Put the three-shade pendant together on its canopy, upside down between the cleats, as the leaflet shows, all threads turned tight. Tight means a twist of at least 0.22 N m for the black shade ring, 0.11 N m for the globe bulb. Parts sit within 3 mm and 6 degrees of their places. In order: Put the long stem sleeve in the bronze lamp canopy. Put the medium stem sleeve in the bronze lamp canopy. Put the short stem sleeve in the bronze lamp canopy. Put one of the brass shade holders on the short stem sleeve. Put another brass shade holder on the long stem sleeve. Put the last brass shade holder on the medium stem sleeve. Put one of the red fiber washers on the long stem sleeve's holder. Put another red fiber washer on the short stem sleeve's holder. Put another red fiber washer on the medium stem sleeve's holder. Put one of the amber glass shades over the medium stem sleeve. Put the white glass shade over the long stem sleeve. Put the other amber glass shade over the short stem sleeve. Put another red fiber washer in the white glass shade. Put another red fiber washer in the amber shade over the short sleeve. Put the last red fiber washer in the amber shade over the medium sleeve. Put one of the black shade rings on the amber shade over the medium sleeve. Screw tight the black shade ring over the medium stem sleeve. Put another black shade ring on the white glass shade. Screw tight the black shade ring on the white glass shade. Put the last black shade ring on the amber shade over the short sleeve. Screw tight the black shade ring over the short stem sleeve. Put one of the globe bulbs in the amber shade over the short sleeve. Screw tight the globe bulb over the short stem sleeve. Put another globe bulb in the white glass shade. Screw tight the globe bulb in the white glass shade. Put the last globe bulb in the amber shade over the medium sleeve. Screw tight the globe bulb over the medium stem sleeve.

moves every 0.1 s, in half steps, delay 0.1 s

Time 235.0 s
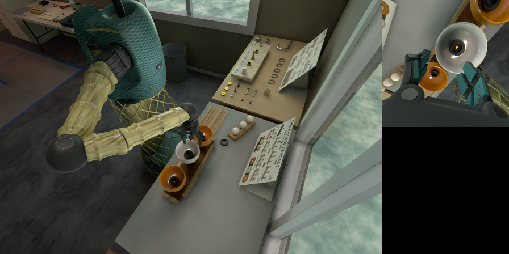C552 R483718395501600499401501515074e398617323

R605514573500432500500e651490539
R603518571500432500500e642496546
R601532570500434500500e634508550
R596550566500442500500e623522553
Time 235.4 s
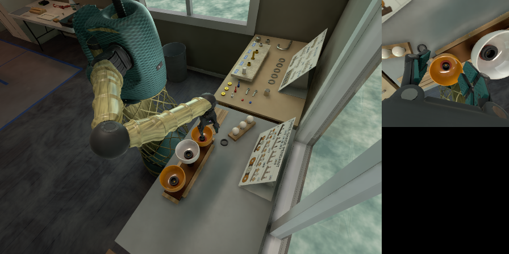C552 R506721410500600499405500467074e431614331

R585570557500454498500e607540551
R570590545500468498500e592552547
R551610533502480498500e576564544
R536620522500488498500e555574534
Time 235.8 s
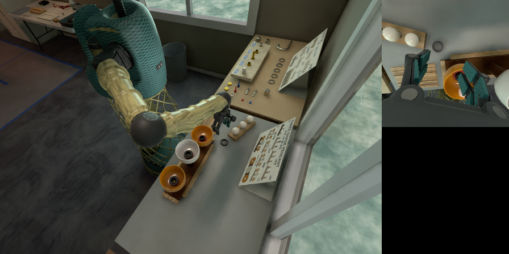C552 R524735423499600499422499437074e456621342

R523618514
R513608507e530566523
R506586503e515554514
R500564498500500498500e507544509
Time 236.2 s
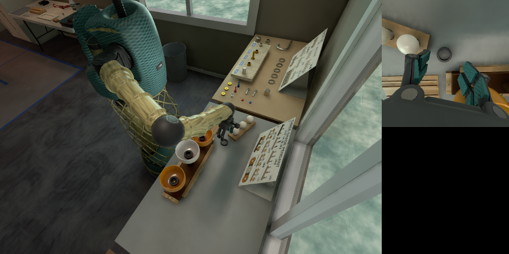C552 R530760427499600499426499433074e467636350

R500536498
hold
hold
hold
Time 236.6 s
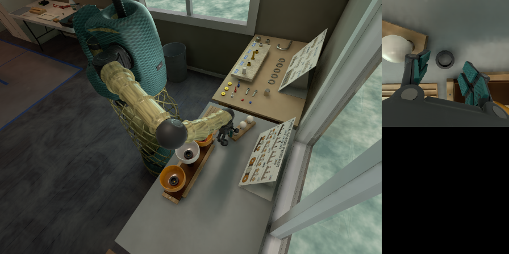C552 R530769426500600499426499433074e468642351

R498500500
hold
R498500498
hold
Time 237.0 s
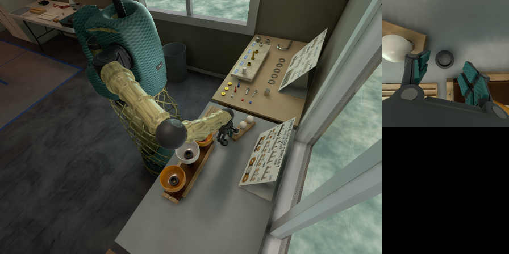C552 R530769426500600499426499433074e468642351

R500500500
hold
hold
R500516504
R497532506502500500500
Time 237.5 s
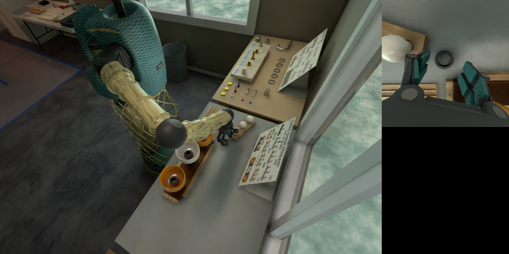C552 R530769426500600499426499433074e467642351

R497544506e505532509
R500544504e501534506
R500538504
R500526504
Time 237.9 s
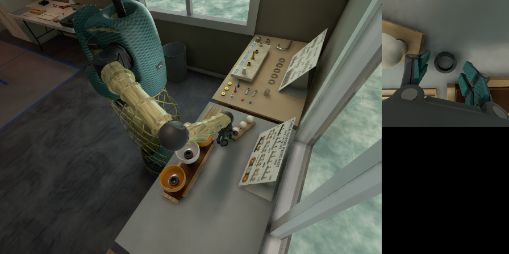C552 R529777427500600500426500433074e469648353

R500512502
R500502500500500500471
hold
hold
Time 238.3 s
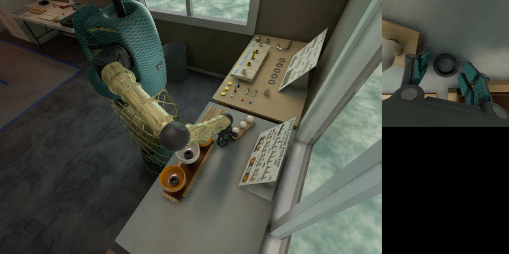C552 R529781427500600500426500433069e469650353

hold
hold
hold
R500500502500500500490
hold
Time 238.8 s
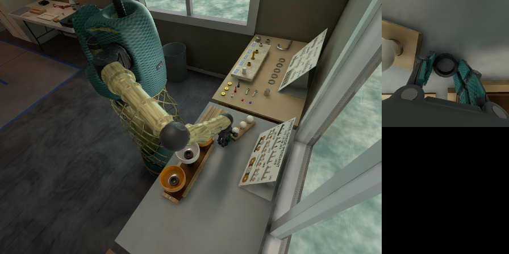C552 R529781427500600500426500433052e469650353

R502500502
R502500502
hold
hold
hold
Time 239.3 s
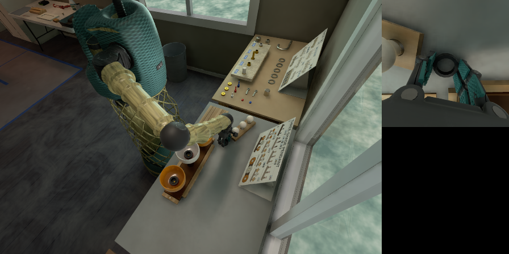C552 R530781428500600500426500433051e470650354

hold
R500474502
R500444502e491466487
R498410500e482448478
R494388499500500500500e478432476
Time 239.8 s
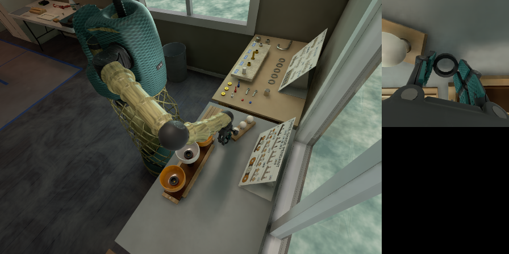C552 R530773428500600500426500433051e469646352

R490374499
R482372498
R470372499500504502500e457424470
R456378498500508502500e449436469
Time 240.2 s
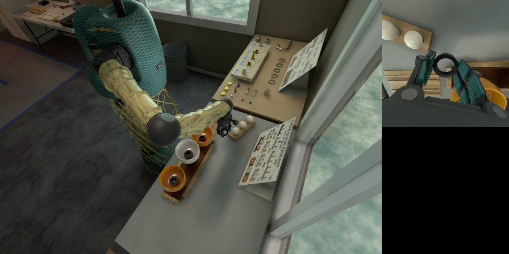C552 R527746427501600500426501433051e463629347

R430400493500514502500e437444464
R410426491500520502500e431456463
R388464491500526502500e420480456
R382502490500528502500e426506460
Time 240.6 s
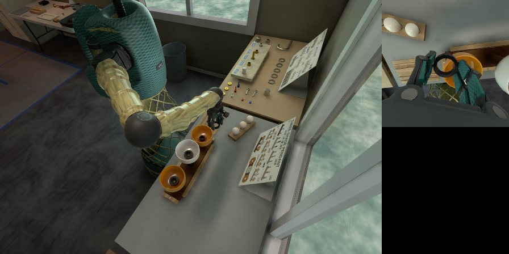C552 R511727426501600500418501442051e450617339

R396542492500522502500e445526468
R422570492500512502500e470542481
R458590498500506502500e497556494
R486592501e514560503
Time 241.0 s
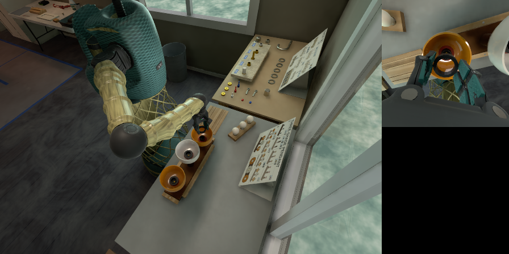C552 R491737424501600500411500454051e438622333

R498578502
R500552500
R500524502
R500506502
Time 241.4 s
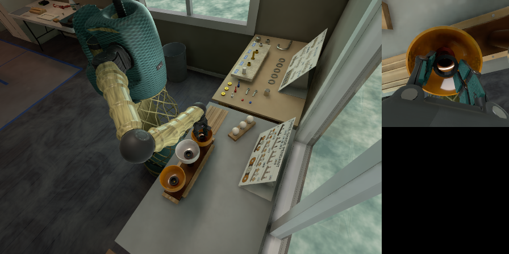C552 R491752424500600500411500454051e441632334

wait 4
R500498500
hold
hold
R500500500
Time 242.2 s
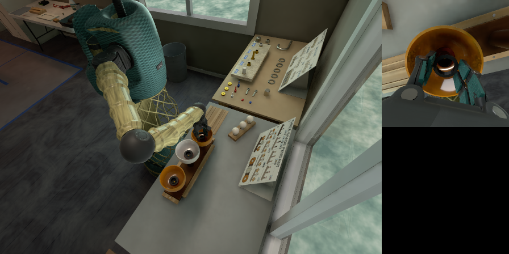C552 R491752424500600500411500454051e441632334

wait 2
R502502500
R504506498
R506508499
R506508501500502500500
R504510500500516500500
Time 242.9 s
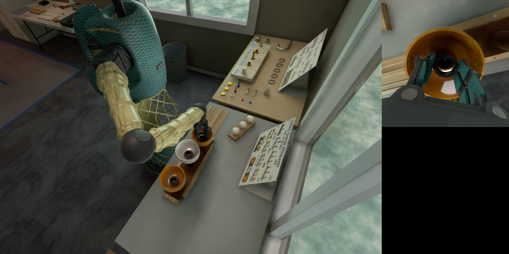C552 R492753424500600500411500454051e442633334

R502510500500530500500
R500510500500536500500e488526495
R500512500500534500500
R500512500500522498500
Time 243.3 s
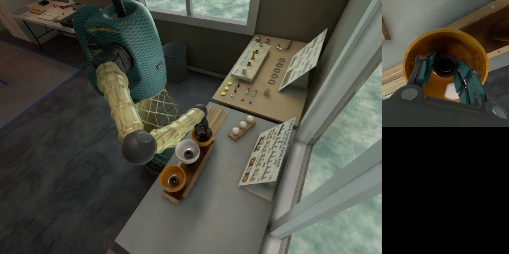C552 R492755424500600500404500471051e441636334

R500512502
R500508502
R500504502
hold
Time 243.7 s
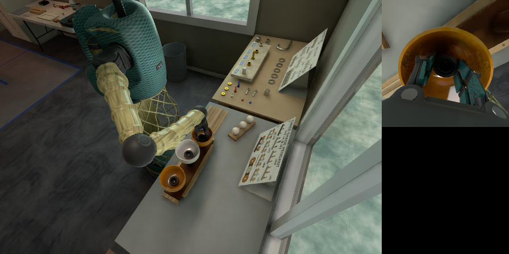C552 R492757424501600500402501481051e441639334

hold
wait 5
R500500500500500500511
hold
hold
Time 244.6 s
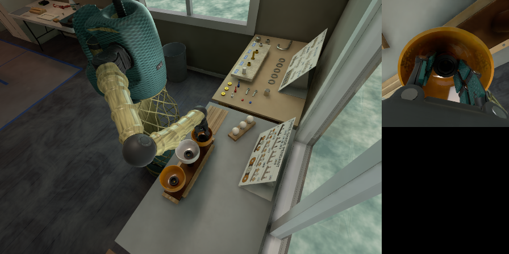C552 R492757424500600500402500481056e441639334

hold
R500498500500476500500
R500498500500432502500
R500498502500400502500e529460513
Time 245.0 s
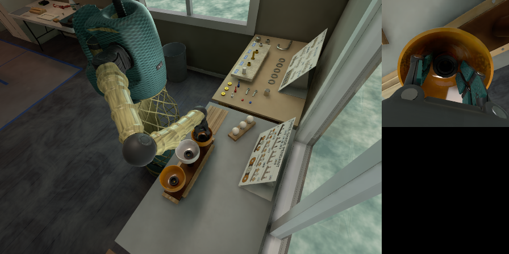C552 R492757424501600500405500468063e441638334

R502500502500390502500
R500500500500390500500e532458519
R500498500500392500500
R500498502500390500500e534452521
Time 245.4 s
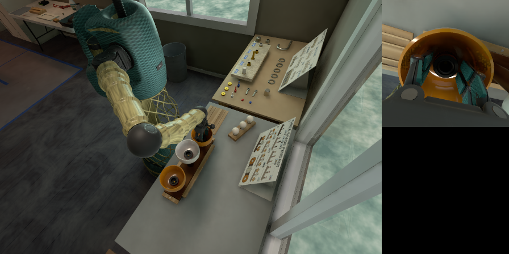C552 R492757424500600501458501409063e448629337

R500498502498390500500
R500500500498390500500e537454528
R500500500500390502500
R500498500500390502500e542450538
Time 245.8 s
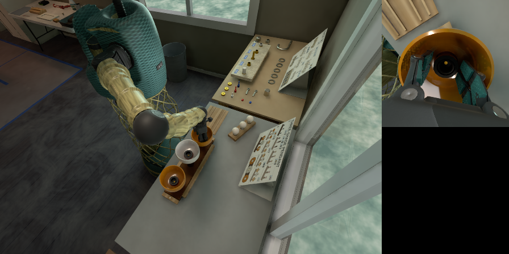C552 R492757424500600500538500407063e456619343

R502498500498390500500
R500498502500390500500e544448545
R500498502500390500500
R500500500500392500500
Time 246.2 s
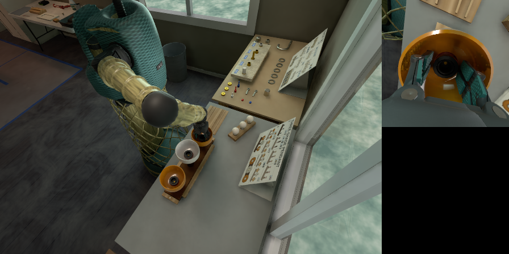C552 R492757424500600501594500465063e465607351

R500500502498392500500e554444568
R502498502498390500500
R500498502500390500500e556444586
R500498500500390502500
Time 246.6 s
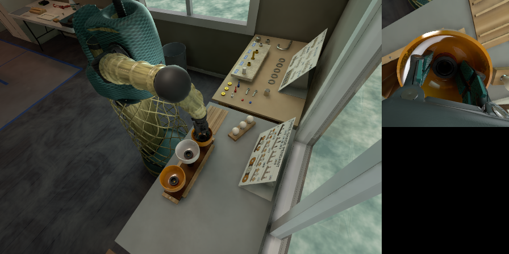C552 R492757424500600500590500544063e476595366

R500500500498392500500
R502500502498392500500
R498500502500390500500
R500498500500404502500
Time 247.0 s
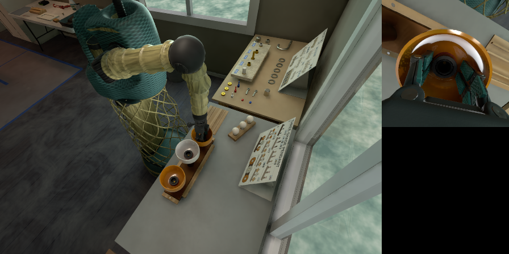C552 R492757424500600500529500596063e488585387

R498500500500424502500
R500500500500452500500
hold
R500500500500496500483
